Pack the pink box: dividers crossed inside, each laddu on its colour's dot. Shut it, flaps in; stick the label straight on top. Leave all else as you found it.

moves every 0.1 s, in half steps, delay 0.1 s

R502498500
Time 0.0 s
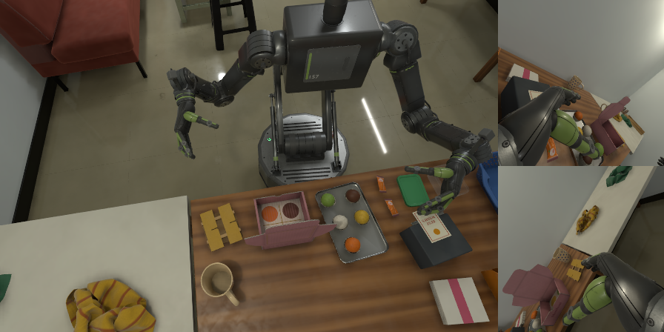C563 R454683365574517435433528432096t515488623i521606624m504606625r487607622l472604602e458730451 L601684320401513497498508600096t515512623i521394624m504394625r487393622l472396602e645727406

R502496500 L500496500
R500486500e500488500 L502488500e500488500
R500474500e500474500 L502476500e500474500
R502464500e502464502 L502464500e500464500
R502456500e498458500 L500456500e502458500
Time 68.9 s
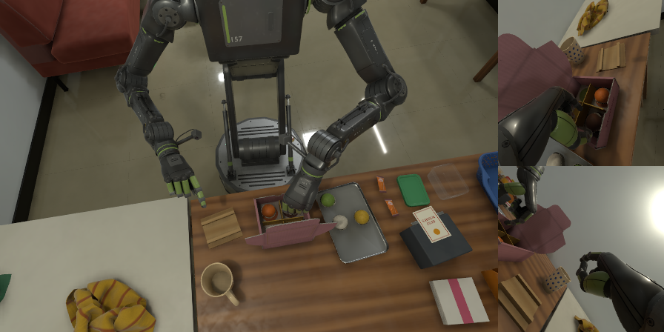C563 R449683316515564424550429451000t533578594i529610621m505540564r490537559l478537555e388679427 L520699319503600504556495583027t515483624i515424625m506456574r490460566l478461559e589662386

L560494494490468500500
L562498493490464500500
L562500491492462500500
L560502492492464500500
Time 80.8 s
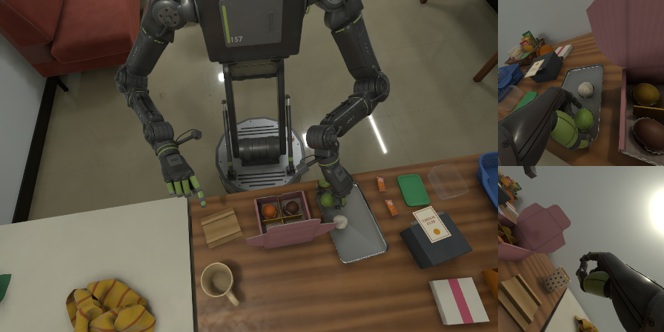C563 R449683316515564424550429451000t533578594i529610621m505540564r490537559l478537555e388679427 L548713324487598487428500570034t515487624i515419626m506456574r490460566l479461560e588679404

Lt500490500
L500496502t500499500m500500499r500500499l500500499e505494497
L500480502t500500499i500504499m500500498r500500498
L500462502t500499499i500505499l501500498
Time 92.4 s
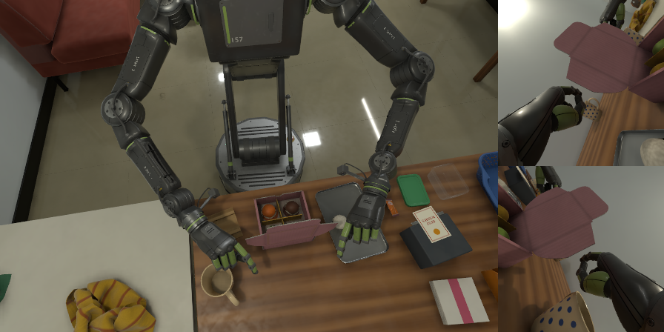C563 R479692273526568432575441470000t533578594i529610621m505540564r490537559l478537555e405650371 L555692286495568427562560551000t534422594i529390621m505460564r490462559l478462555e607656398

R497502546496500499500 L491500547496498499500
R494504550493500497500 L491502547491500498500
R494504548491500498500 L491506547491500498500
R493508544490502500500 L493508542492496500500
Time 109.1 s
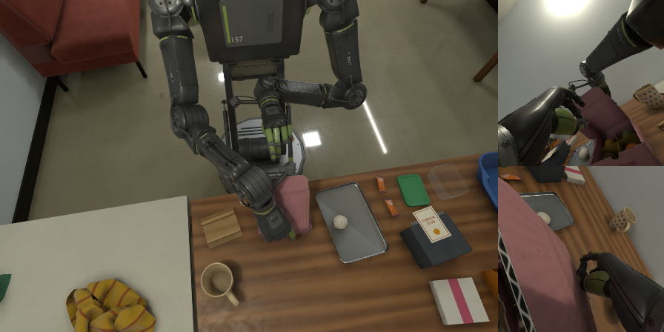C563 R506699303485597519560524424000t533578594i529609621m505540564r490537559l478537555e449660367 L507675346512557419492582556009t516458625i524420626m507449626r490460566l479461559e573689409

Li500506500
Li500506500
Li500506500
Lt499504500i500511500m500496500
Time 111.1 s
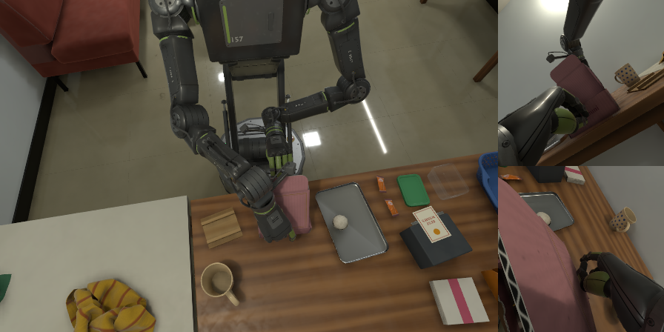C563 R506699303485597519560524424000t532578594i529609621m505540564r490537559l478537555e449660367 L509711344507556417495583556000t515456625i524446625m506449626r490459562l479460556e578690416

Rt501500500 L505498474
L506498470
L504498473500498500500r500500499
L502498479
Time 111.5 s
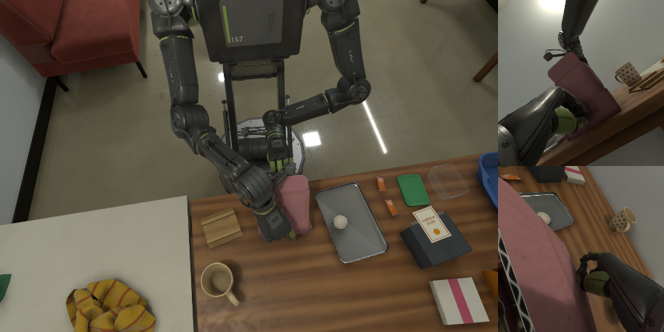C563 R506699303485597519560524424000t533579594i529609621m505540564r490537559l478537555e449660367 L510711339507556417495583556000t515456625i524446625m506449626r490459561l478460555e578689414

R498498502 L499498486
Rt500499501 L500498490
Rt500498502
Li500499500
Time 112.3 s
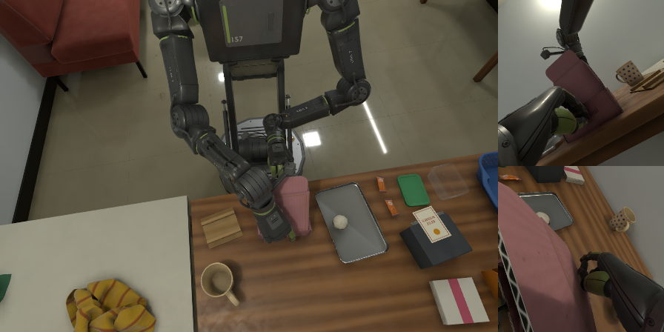C563 R506699302486597519560524424000t532579593i529609621m505540564r490537559l478537555e449660367 L510711337507556417495583556000t515457625i523449624m506449625r490459561l478460555e577689413

R483468459491504498500e492464479 L503498493500502500500
R456460458484510493500t500501499 L504498491
R435460471478516490500 L503498487500502500500
R426464487473520489500t500502499 L499498486
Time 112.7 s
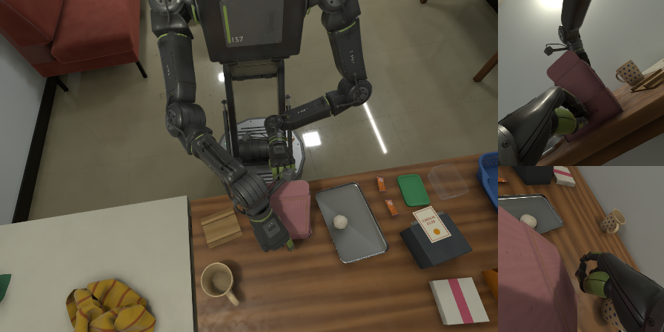C563 R501693293489599513557516419000t533576595i529609621m505540564r490537559l478537555e442655364 L511711334507556417496583556000t515457625i523447625m506449625r490459561l478460555e578688412

R426474505471520488500 L499498486e499494486
R435482520471520488500 L499498488e499496486
R448494535471520488500e435564559 L500498492e498498492
R457502548469520488500e443568571
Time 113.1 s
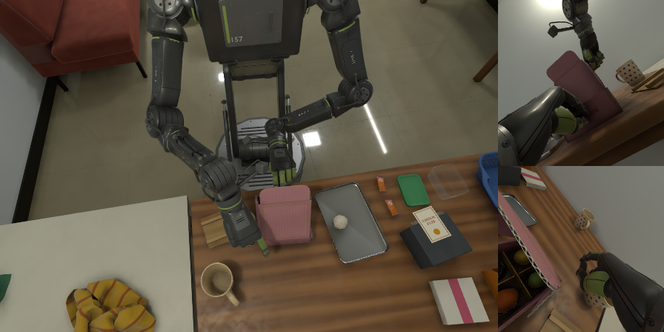C563 R488688293498600495546496411000t533578595i529609621m505540564r490537559l478537555e428664370 L511711331506556417496583556000t515457625i523447625m506449625r490459561l478460555e578687410

R470510560469518488500 L501498512
R481518567469518488500 L499498527
R496522566473516489500 L507486531504498499500
R506522560478514490500 L519468525511496496500
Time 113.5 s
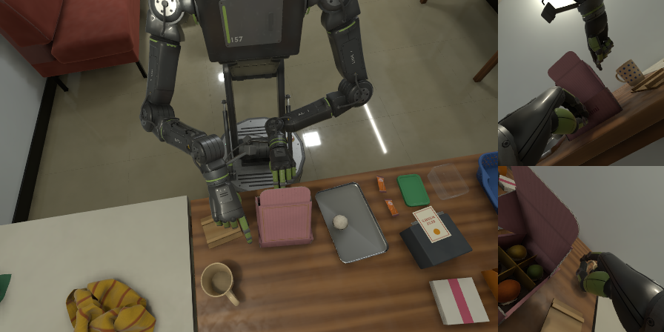C563 R481690304506596472531472409000t533578595i529609621m505540564r490537559l478537555e417678387 L511711333506556417496583556000t515457625i523447625m506449626r490459561l478460555e578688411

R508514539485508495500 L538452517521494492500
R505506515 L555440509529492492500e548474494
R502500502 L571440497533494493500e558460486
L583446485535496493500e566450484
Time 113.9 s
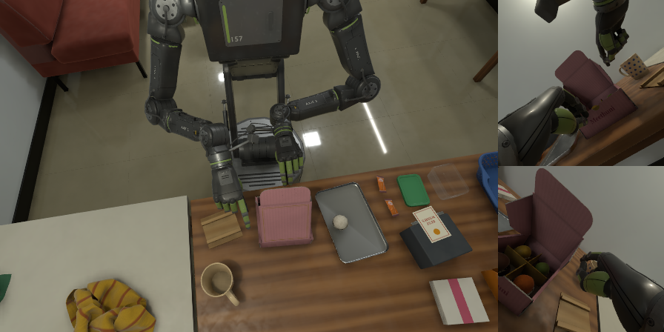C563 R481693312508591460524460412000t533578595i529609621m505540564r490537559l478537555e416685398 L519702338512567427496574567000t515457625i523447625m506449626r490459561l478460555e586685412

L587458467534500495500e570440483
L586470451533506499500t501496498e572430483
L572482436530512506500e566426482
L556492425527518511500
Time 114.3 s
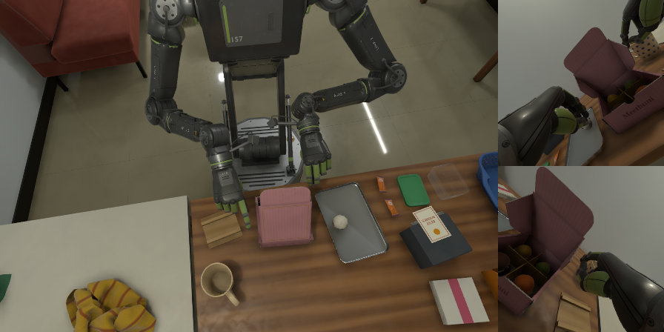C563 R482694311508592461524460411000t533578595i529609621m505540564r490537559l478537555e416685398 L537694331514583446499555584000t515457624i524447625m506449626r490459561l478460555e601672409

L530496428521522512500
L502498442515522511500
L491500465508514509500
L493498487
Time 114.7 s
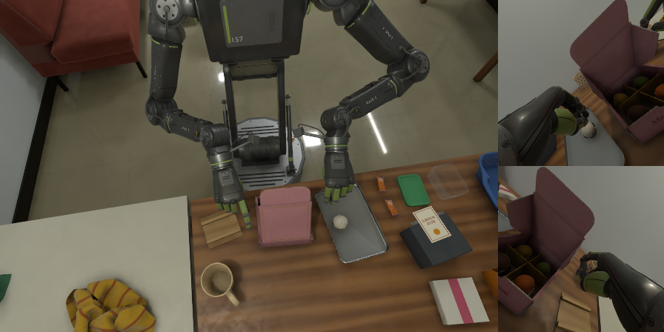C563 R482693311508592461524460411000t533578595i529609621m505540564r490537559l478537555e416685398 L544694317501591459509541591000t515457624i524447625m506449625r490459561l478460555e609660405

hold
hold
hold
hold
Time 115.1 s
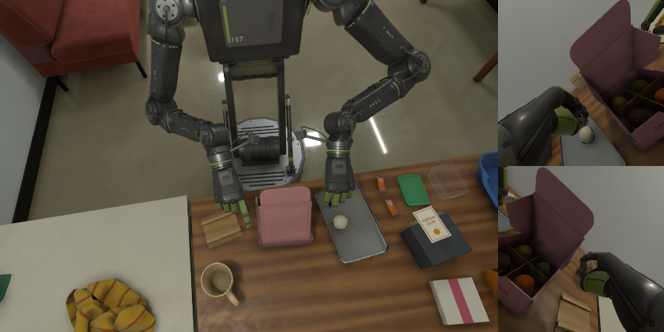C563 R482693312508592461524460411000t533578595i529609621m505540564r490537559l478537555e416685398 L544694315498592460510540591000t515457624i524447625m506449625r490459561l478460555e608660404

L498500502
L498500502
L498500502
hold
hold
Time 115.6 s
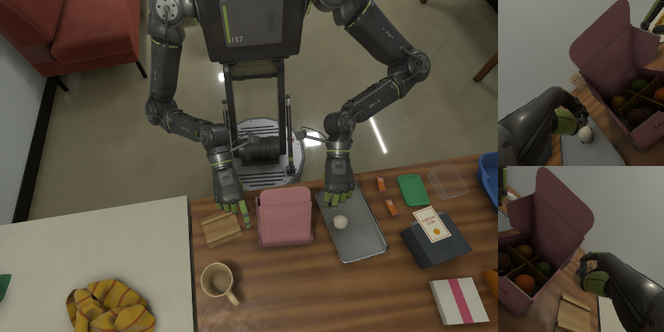C563 R482693311508592461524460411000t533578595i529609621m505540564r490537559l478537555e416685398 L544694315498592460510540591000t515457624i524447625m506449625r490459561l478460555e608660404

Lt500497499
Lt504495499i501493502m501500500
Lt527484493i504466503m502482506r500504507l501500501
Lt542471481i505435492m502441504r499491541l500501519
Lt540461468i503429477m499417489r494447559l492478545
Lt518458460i500447472m496423471r493402533l481435540
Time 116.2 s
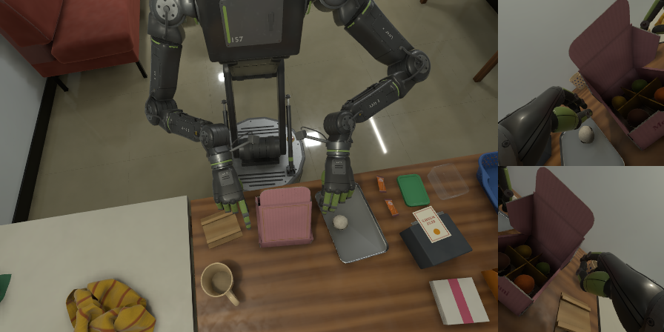C563 R482693311508592461524460411000t533578595i529609621m505540564r490537559l478537555e416685398 L544694315498592460510540591018t551437613i528397625m509409633r489460588l479462567e608660404

Lt500466465i498474480r494406494l480420510
Lt496482481m498483485l486446489
Lt497495495i499500500m499499499l498484491
Lt496505508i501509508m500531519r501511509l500499499
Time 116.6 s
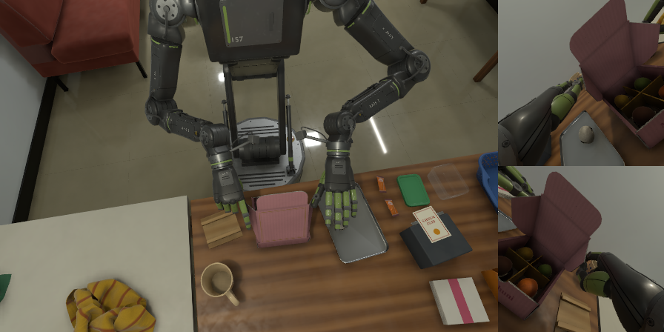C563 R482693311508592461524460411000t533578595i529609621m505540564r490537559l478537555e416685398 L544694315498592460510540591029t560398575i527359600m504350605r483360602l459386593e608660404

Lt491513515i502518515m500586513r503560522l505529513
Lt483518517i502521515m501604470r506599493l515568499
Rt499500499 Lt479518512i502516510m501571441r506585449l517573466
Lt484512507i501511506m501525452r503543443l509545451
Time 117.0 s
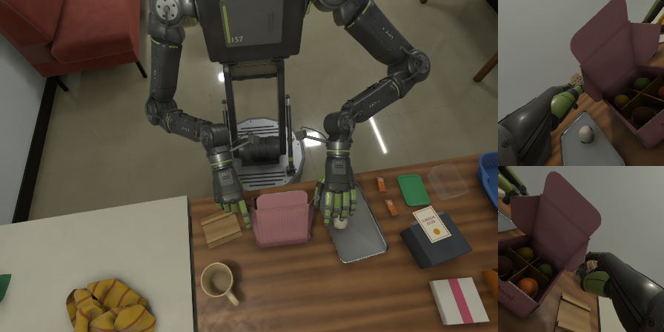C563 R482693311508592461524460411000t533578595i529609621m505540564r490537559l478537555e416685398 L544694315498592460510540591000t545412592i529379616m505452601r489442610l473437601e608660404

Lt491506502i500509504m500502482l505510465
Lm500500493l503499488
Rt501500501 Lt499502499m500499495r500499495l501499496
hold
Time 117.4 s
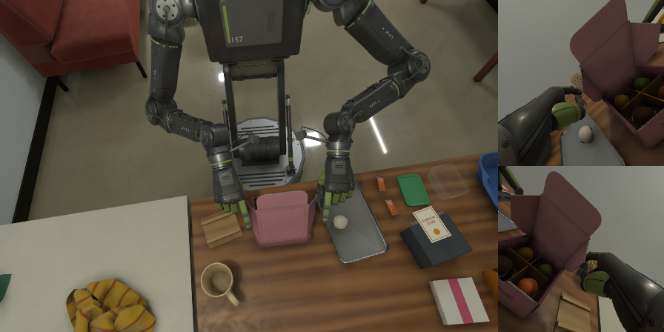C563 R482694311508592461524460411000t532578594i529609621m505540564r490537559l478537555e416685398 L544694315498592460510540591000t533421595i529389621m505461567r490464563l477463556e608660404

R506496501 L488496501t500501500r500500498
R515494501504500499500 L472496502502500500500r500500499
R518496500 L462496502
R516496499502498500500 L462496502504500499500r500499499
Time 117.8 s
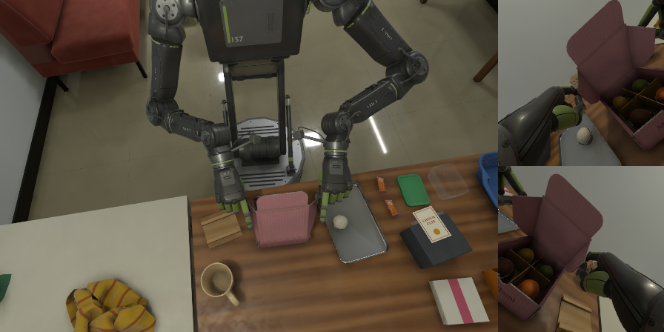C563 R484693311508592462524462411000t533578595i529609621m505540564r490537559l478537555e418685396 L540694315498592461510539592000t533422595i529390621m505460564r490463559l478462554e605662401

R515496501 L465496501
R513498503t500500499 L474496501
L484498501t500500499
hold
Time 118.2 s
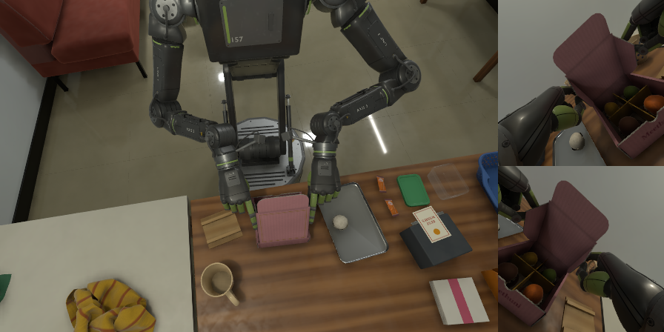C563 R486693311508592463524462411000t533578595i528609621m505540564r490537559l478537555e420685396 L534694315498593462510538592000t532422595i528390621m505460564r490462559l478462554e602664399

hold
R501506506492500500500 L495506507490500500500i502499500e502506510
R502516512480500500500i502501500 L496514511479500498500
R501524516471500498500t500500501i503501500 L497522515471502498500
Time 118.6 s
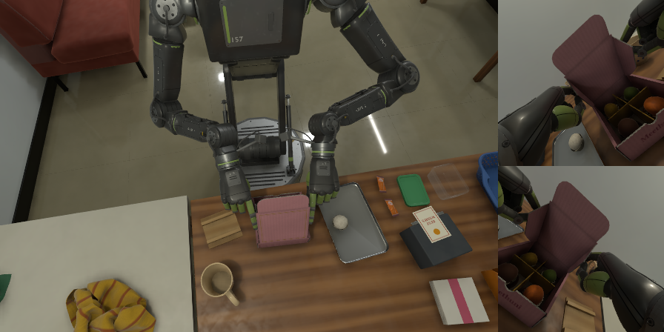C563 R487693311508591461524460412000t533578594i527609621m505540564r490537559l478537555e420686397 L533694315498592460509540591000t532422594i527391622m505460564r490462559l478462554e601664399

R499530516465498497500 L495528517465502497500t501499500i503499499
R499532516463498500500 L495532515462500496500
R499532515464498502500 L497532513464502495500
R499528515471492508500i503500500 L499526513473508489500
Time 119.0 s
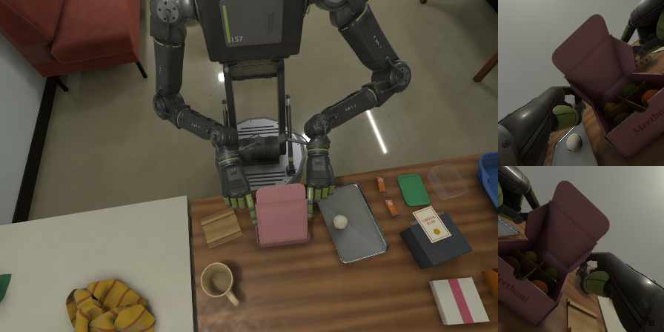C563 R486699313510579440522440424000t533578594i528610622m505540564r490537559l478537555e419692410 L533700317501579439510560579000t533422594i528391621m505460564r490462559l478462554e600672408

R497522513481488516500 L503520514484512481500i503499500
R492516510488486521500 L504514511491514477500t500501500e515488505
R492514510493486524500 L504512511495514475500i504499500e520482498
R492512510497486523500i504500499 L504510511499514476500e518482498
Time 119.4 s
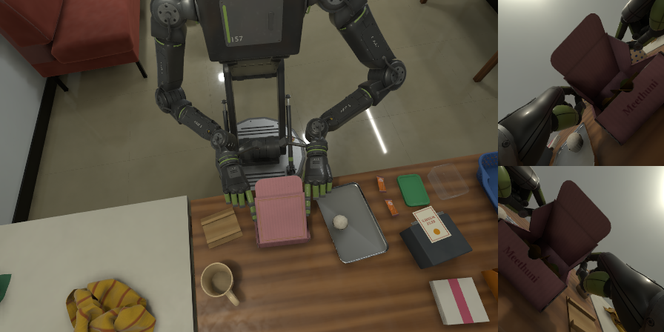C563 R484704315507569428534431437000t533578595i527610622m505540564r490537559l478537555e416693418 L535704319506569428524569568000t533422594i527390622m505460564r490462559l478462554e602673413

R494512509501486522500i505500499 L504510511503514477500i505499499
R495510507500488520500 L502510510504514479500
R495510507502488518500 L502510508505512483500i506498498
R497508507503490516500i505502499 L499508506505510487500
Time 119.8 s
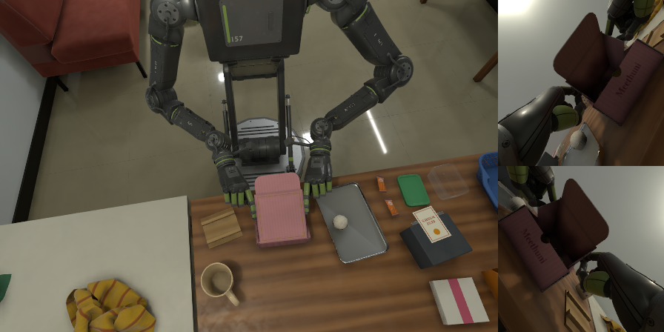C563 R482706316502569428549436440000t533578595i528607622m505540564r490537559l478537555e410690415 L537706321510569428539563567000t533422594i527392622m505460564r490462559l478462554e605670413

R499504506502492512500 L497506507504508489500
Ri505503499 L495504505503506493500
R505500503 Li505497499
Ri505505498e494494491
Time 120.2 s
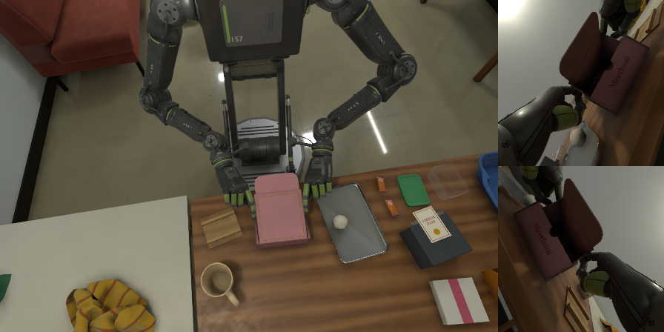C563 R481707317500570429555440441000t533578595i528607622m505540564r490537559l478537555e407688413 L538708321512570430544560567000t533422594i528392622m505460564r490462559l478462554e606669413

Ri506506498 Li506496498
Ri506507497 Li506495498
Ri506507497 Li506494497
R503496504 L495498505
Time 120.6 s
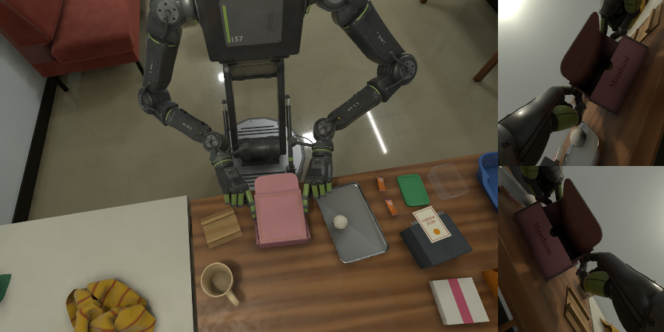C563 R481708317500570429555440441000t533578595i529607622m505540564r490537559l478537555e407687412 L538708321512570430544560567000t533422594i529392622m505460564r490462559l478462554e606669413

R499496504i506507497 Li506494497
R496496503i505507497
R495498503i505507497 L495498505i505495498
R493498504i504506497
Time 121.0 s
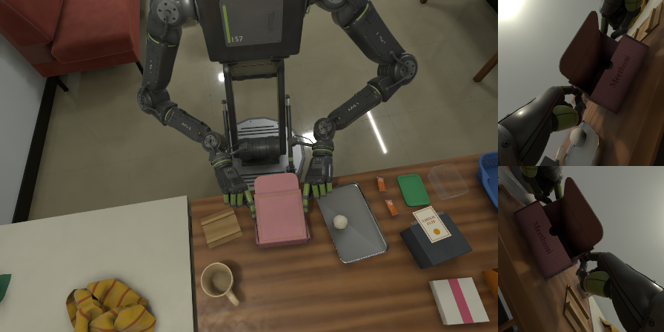C563 R480708316500570429555440441000t533578595i530610622m505540564r490537559l478537555e406687413 L538708321512570430544560567000t533422594i530390621m505460564r490462559l478462554e606669413

R488496502i503506497 L495498503i504496498
R474484501i502504498
R461472498500500502500 Li502498499
R472464483511506504500i499498500 Li501499500
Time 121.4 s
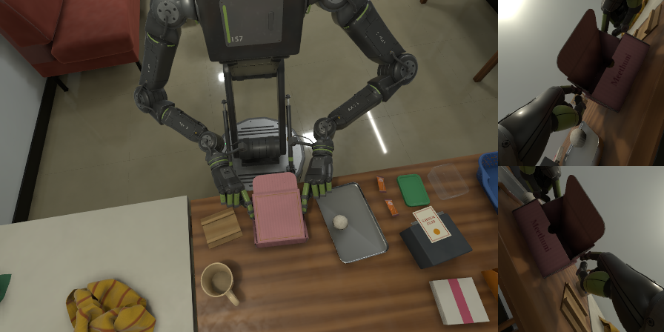C563 R477707317501570429555440442000t533578595i532615619m505540564r490537559l478537555e403686413 L538708321511570430545559567000t533422594i532386619m505460564r490462559l478462554e606669413

R493460469521510504500i497495502
R510456459530512506500i496495502 L498498500i500501501
R515452456534512505500 Li499501501
R519452453536510505500
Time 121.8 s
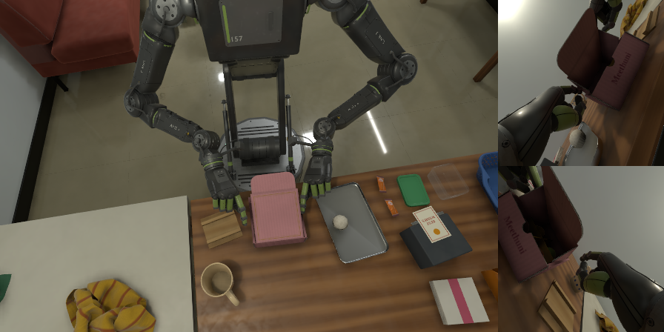C563 R475698309493581442553454429000t533578595i529610621m505540564r490537559l478537555e403677395 L537708321511570430546559567000t533422594i532386620m505460564r490462559l478462554e606669412

R521454453535508503500 Li497502501
R525456456537506500500 Li497501500
R530460457537506500500 Li498501500
R535464460537504500500 L498498502i499502500
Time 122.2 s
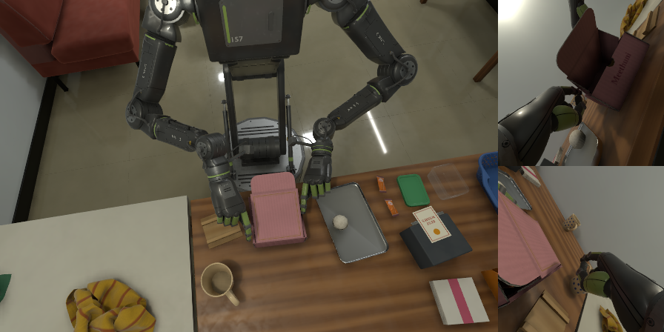C563 R479690301488592463550473417000t533578595i529610621m505540564r490537559l478537555e411670381 L537708321511570430546559567000t533422594i530388621m505460564r490462559l478462554e606669412

R538470467537500500500
R544478476535498499500
R548484484535496499500
R552494495535494499500
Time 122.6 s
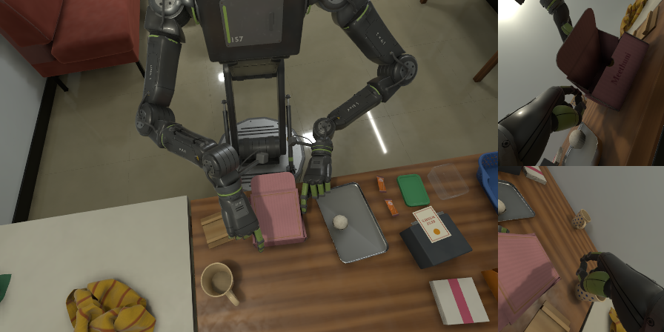C563 R489685294486599493550501413000t533578595i529610621m505540564r490537559l478537555e429657366 L537708321511570430546559567000t533422594i529390621m505460564r490462559l478462554e606669413

R554500505535494499500
R551506512530492498500 L496498501
R544508515524492497500
R523506512512496499500
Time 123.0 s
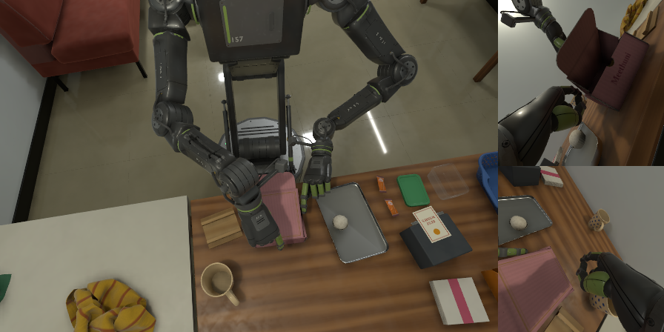C563 R499685296486598514554520418000t533578595i529610621m505540564r490537559l478537555e441650362 L537708321511570430546559567000t533422594i529390621m505460564r490462559l478462554e605669412

hold
R496498503
hold
hold
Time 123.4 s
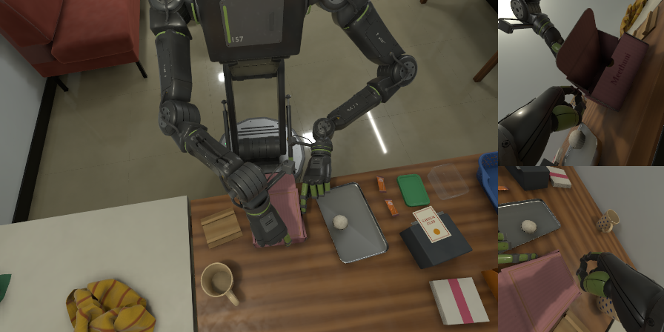C563 R502686297486597520555524420000t533578595i529610621m505540564r490537559l478537555e445649361 L537708321511570430546559567000t533422594i529390621m505460564r490462559l478462554e605669412

hold
L500496502
R498498502
hold
hold
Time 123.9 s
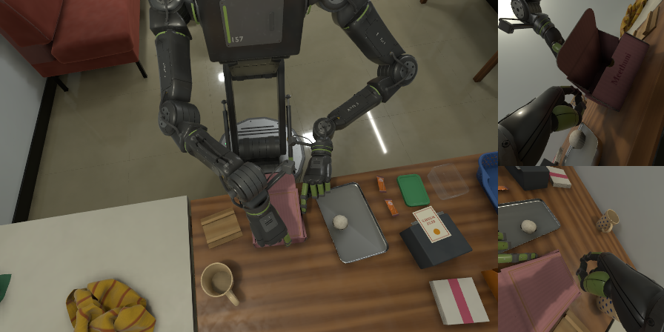C563 R502686297486597519555524420000t533578595i529610621m505540564r490537559l478537555e445649361 L537708321511570430546559567000t533422594i529390621m505460564r490462559l478462554e605669412

R495520505
R492542510500500498500
R487562515498498498500e479534515
R485568515498498498500 L500496502
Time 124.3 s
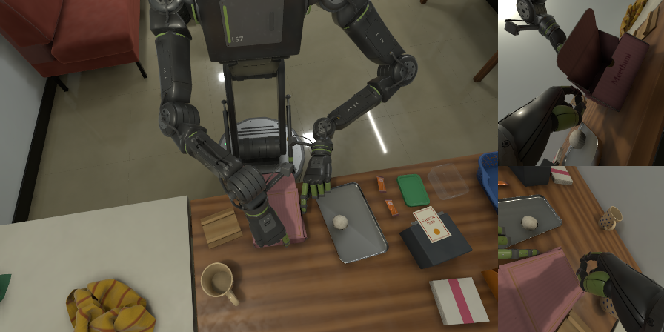C563 R501692298487597519556523420000t533578595i529610621m505540564r490537559l478537555e444652363 L537708321511570430546559567000t533422594i529390621m505460564r490462559l478462554e605669412

R489556515 L515492505
R494536511 L531482510
R499516506498500498500 L537458519
L533436530
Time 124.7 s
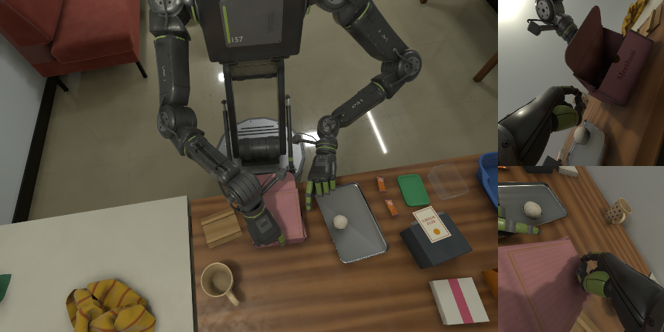C563 R500703301487597518556522420000t533578595i529610621m505540564r490537559l478537555e440658366 L541705323511570430546559567000t533422594i529390621m505460564r490462559l478462554e608667414

L530422535e544442515
L527424533
L522436528
L515454521
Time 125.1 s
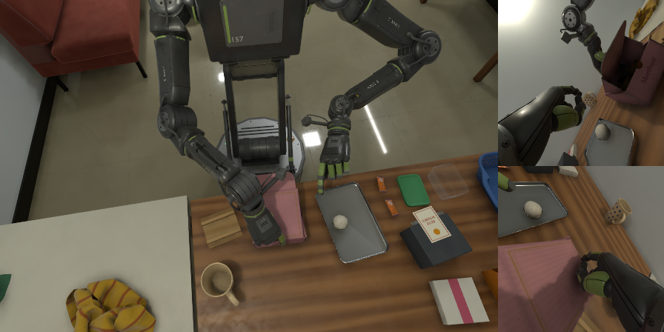C563 R500703301488598518556522420000t533578595i529610621m505540564r490537559l478537555e440659366 L548690329511570430546559567000t533422594i529390621m505460564r490462559l478462554e617655419

L507474513
hold
hold
L498498500
hold
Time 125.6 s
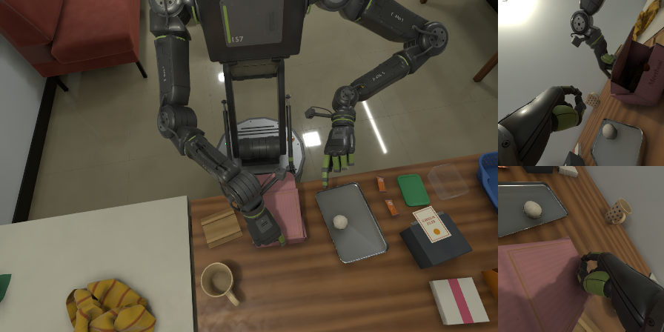C563 R500703301488598518556522420000t533578595i529610621m505540564r490537559l478537555e440659366 L550685331511570430546559567000t533422594i529390621m505460564r490462559l478462554e620650421

Lt499506508i499501501m500501504
Lt496530525i497503502m500499525r500500501
Lt491557532i496503503m500474553r500500502l501500501
Lt487571522i496502502m501441554r500499505l501499503
Lt486560505i498502501m501443533
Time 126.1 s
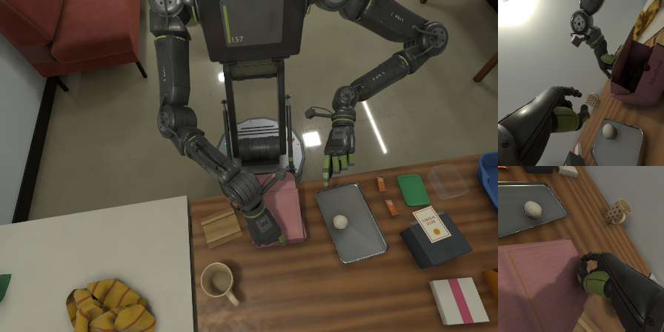C563 R500703301488598518556522420000t533578595i529610621m505540564r490537559l478537555e440659366 L550685331511570430546559567026t528462624i526392623m505450606r490462560l478462555e620650421

Lt490536497i499502501l501500502
Lt495518496m500482500l500500502
Lr500499501
Lr500499501
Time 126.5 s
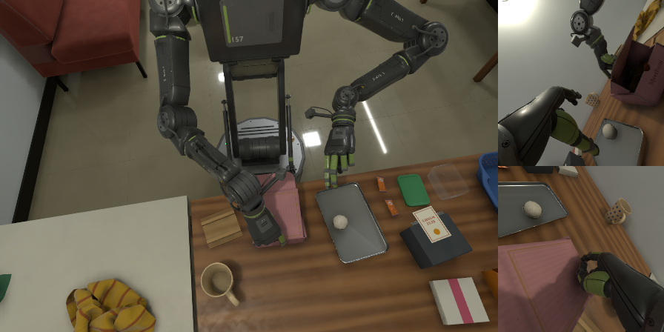C563 R500703301488598518556522420000t533578595i529610621m505540564r490537559l478537555e440659366 L550685331511570430546559567096t516510624i524394624m506400626r490461564l479462558e620650421

L494498501t500494501i500505501m500504499r500499502l501499501
L478496503499492504500t500496501m500504499
L460492504498482511500t500492501i500506501m500504500
L441490510497478517500t500494500i500505500m500506500
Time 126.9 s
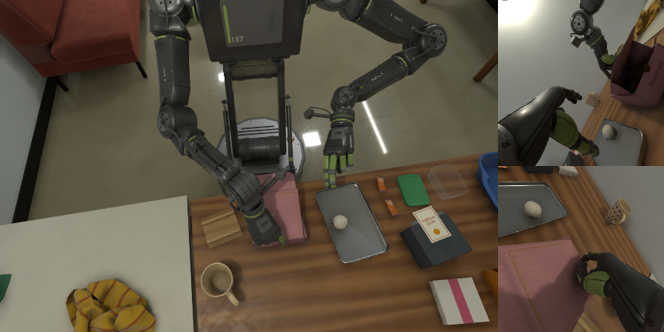C563 R500703301488598518556522420000t533578595i529610621m505540564r490537559l478537555e440659366 L548685331512570430543560567094t515507624i524399625m506398625r490460566l479461559e619653420

L430492519494476520500i500505500e433580465
L423492531490474520500t499496500i500504500m500505500e419588472
L416492540486476521500t499495500i500504500m500505500e407590485
L413494545482482520500t500494500i500504500m500505500
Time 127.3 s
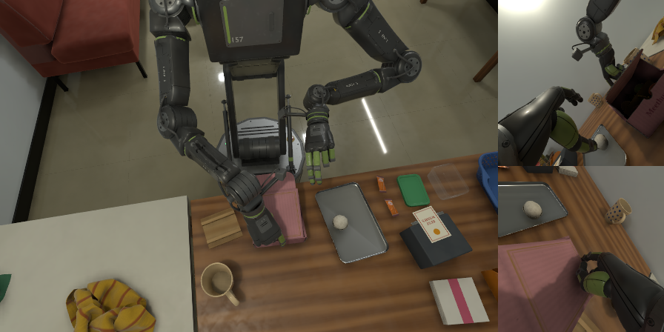C563 R500703301488598518556522420000t533578595i529610621m505540564r490537559l478537555e440659366 L534684335515569429522568570082t515501624i524405626m506404625r490460566l479461559e605670413

L411496545480486521500t500495500i500504500m500505500
L414496538476492521500t500495500i500504500m500505500
L418496529475496519500t500495500i500504500m500505500e421542504
L432498518479500515500t500495500i500504500m500505500e440526496
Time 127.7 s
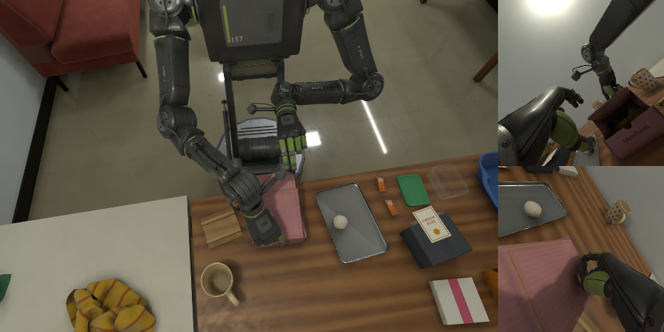C563 R500703301488598518556522420000t533578595i529610621m505540564r490537559l478537555e440659366 L513682344511558419501581559068t515494624i524411626m506411625r490460566l479461559e580688414

L449496509482502510500t500496500i500505500m500505500
L472498504489502506500t500496500i500505500m501505500
L491498504t500496500i500505500m501505500
Lt500496500i500505500m500505500
